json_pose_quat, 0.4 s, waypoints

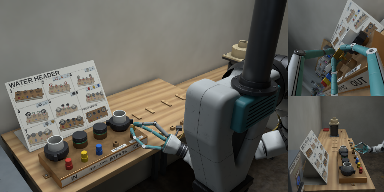R 514 -131 103, 82 48 31, 29 11 -95, 22, tips 0 -12 196, 21 7 198, -19 4 198. Base. Camera -284 510 787, 67 -58 -47, -65 -76 1
{"arm": {"position": [0.514, -0.131, 0.103], "rotation": [0.690, -0.518, 0.281, -0.421], "gripper": 0.022, "thumb": [0.000, -0.012, 0.196], "index": [0.021, 0.007, 0.198], "middle": [-0.019, 0.004, 0.198]}, "base": [0.000, 0.000, 0.000]}

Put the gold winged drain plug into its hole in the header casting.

{"arm": {"position": [0.515, -0.131, 0.092], "rotation": [0.688, -0.519, 0.277, -0.424], "gripper": 0.008, "index": [0.006, 0.004, 0.194], "middle": [-0.004, 0.002, 0.194]}}
